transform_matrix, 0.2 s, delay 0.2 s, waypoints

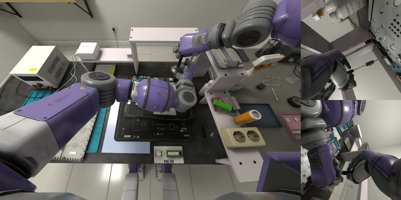R 534 -142 204, 58 -4 -81, 6 100 0, 6, tips 15 38 123, 23 58 124, 5 59 124, -10 43 55. L 549 -135 140, 90 43 -11, -44 89 -9, 8, tips 18 -31 106, 18 -64 108, 7 -44 74, -10 -40 66. Base. Head 0 63. Camera 164 0 501, 46 0 -89, 0 -100 0
right matrix: -0.809 0.062 0.585 0.534 0.050 0.998 -0.036 -0.142 -0.586 0.000 -0.810 0.204; gripper: 0.006; thumb: 0.015 0.038 0.123; index: 0.023 0.058 0.124; middle: 0.005 0.059 0.124; ring: -0.010 0.043 0.055
left matrix: -0.060 -0.442 0.895 0.549 -0.126 0.893 0.432 -0.135 -0.990 -0.086 -0.109 0.140; gripper: 0.008; thumb: 0.018 -0.031 0.106; index: 0.018 -0.064 0.108; middle: 0.007 -0.044 0.074; ring: -0.010 -0.040 0.066
base: 0.000 0.000 0.000
head: -0.001 1.099

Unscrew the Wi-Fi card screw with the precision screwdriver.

right matrix: -0.810 -0.008 0.586 0.534 -0.007 1.000 0.005 -0.143 -0.586 0.000 -0.810 0.202; gripper: 0.000; thumb: 0.017 0.058 0.115; index: 0.022 0.050 0.121; middle: 0.005 0.050 0.120
left matrix: -0.062 -0.439 0.897 0.549 -0.125 0.895 0.429 -0.135 -0.990 -0.085 -0.110 0.140; thumb: 0.017 -0.031 0.107; index: 0.017 -0.063 0.108; middle: 0.007 -0.043 0.073; ring: -0.010 -0.041 0.065
head: -0.002 1.097
